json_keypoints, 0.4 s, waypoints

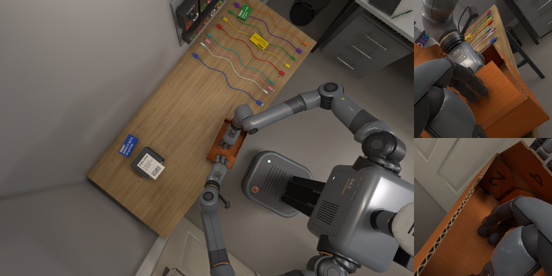R 520 -68 839, 8 0 -100, 0 100 0, 55, tips 17 12 124, 27 84 124, 6 82 124, -16 83 121. L 505 87 933, 10 -17 -98, -4 98 -17, 83, tips 17 12 122, 27 -87 124, 6 -90 124, -16 -89 121. Base. Camera 583 71 2068, 3 -7 -100, -89 -46 0
{"right": {"points": [510.7, -68.4, 958.8, 520.1, -105.3, 839.0, 519.8, -30.3, 839.4], "thumb": [16.8, 11.5, 123.6], "index": [26.9, 83.7, 124.2], "middle": [5.6, 82.4, 124.5], "ring": [-15.8, 82.6, 121.1]}, "left": {"points": [492.6, 106.7, 1050.6, 502.9, 137.4, 924.0, 507.5, 35.6, 941.9], "thumb": [17.0, 11.8, 121.8], "index": [27.2, -86.7, 124.4], "middle": [5.6, -89.6, 124.4], "ring": [-16.4, -89.1, 120.6]}, "base": [0.0, 0.0, 0.000]}

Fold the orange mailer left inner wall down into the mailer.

{"right": {"points": [510.5, -71.9, 947.8, 519.2, -108.7, 828.0, 518.6, -34.2, 828.3], "thumb": [16.8, 10.9, 123.8], "index": [27.1, 81.2, 124.5], "middle": [5.6, 82.0, 124.4], "ring": [-15.8, 82.8, 121.1]}, "left": {"points": [495.4, 91.7, 1022.2, 515.0, 96.0, 897.9, 514.7, 22.5, 918.8], "thumb": [17.0, -7.1, 123.6], "index": [26.8, -78.8, 124.4], "middle": [5.6, -79.1, 124.5], "ring": [-15.8, -78.4, 120.6]}}
